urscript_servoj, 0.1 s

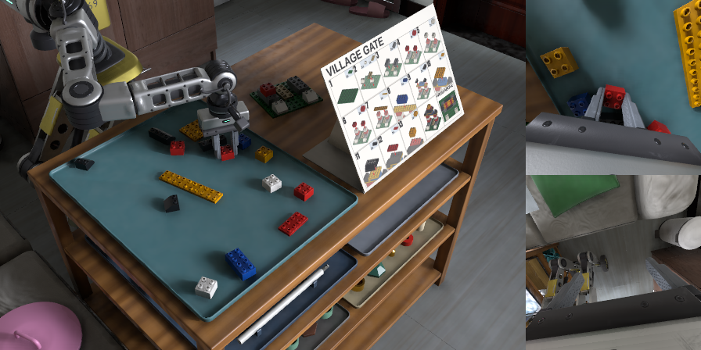R joints 44 97 -23 128 -73 103 -144, 281 -371 952, 0 0 -100, 0 -100 0, 110. L joints 72 57 105 100 100 92 -93, -68 611 801, 1 0 -100, 90 -43 0, 31. Torso joints 302. Base. Camera 606 1448 1691, -51 -54 -67, -71 70 -2
servoj([0.7617, 1.6917, -0.3978, 2.2294, -1.2702, 1.8025, -2.5150]) # right
rq_move(0) # right
servoj([1.2601, 0.9894, 1.8358, 1.7392, 1.7448, 1.6009, -1.6183]) # left
rq_move(184) # left
set_torso([0.302])
set_base([0.000, 0.000, 0.0000])

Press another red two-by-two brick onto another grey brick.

servoj([1.2602, 0.9912, 1.8363, 1.7387, 1.7445, 1.6007, -1.6199]) # left
rq_move(255) # left
